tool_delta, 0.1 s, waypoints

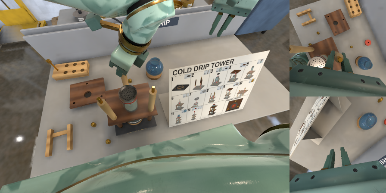R 280 273 429, -1 100 0, -93 -1 37, 19. L -74 282 245, -38 91 16, 38 0 93, 21. Base. Camera 1295, 0 89 46, 100 0 0

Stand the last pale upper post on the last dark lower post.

R501501500500500500500 L497500507500499500479 B500500501
